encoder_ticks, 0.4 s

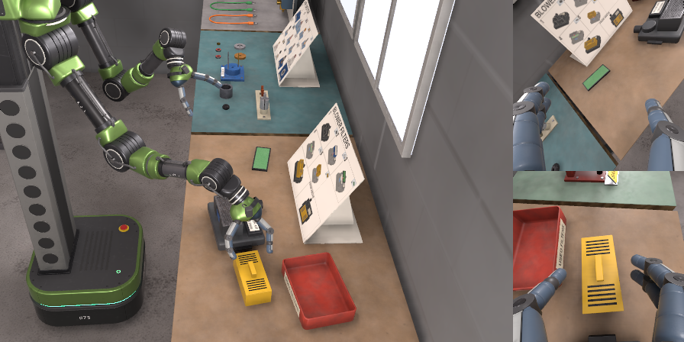R joints 36 35 71 7 -52 118, 647 -706 963, 10 -65 -75, -99 -15 0, 88, tips 0 -53 146, 12 52 146, -12 52 147. L joints -25 16 126 36 -113 58, 533 -64 1079, 69 -37 -62, -71 -53 -47, 126, tips 0 75 145, 12 -74 147, -12 -74 147. Torso joints 616. Base. Camera 500 -1747 2077, 11 78 -62, 99 -10 5
2463,2450,2855,2130,1461,3393,88,0,-53,146,12,52,146,-12,52,147,1761,2228,3476,2453,760,2711,126,0,75,145,12,-74,147,-12,-74,147,616,0,0,2048

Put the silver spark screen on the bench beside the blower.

2443,2430,2997,2205,1198,3534,89,0,-53,145,12,52,146,-12,52,147,1761,2228,3476,2452,760,2711,126,0,75,145,12,-74,147,-12,-74,147,616,0,0,2048
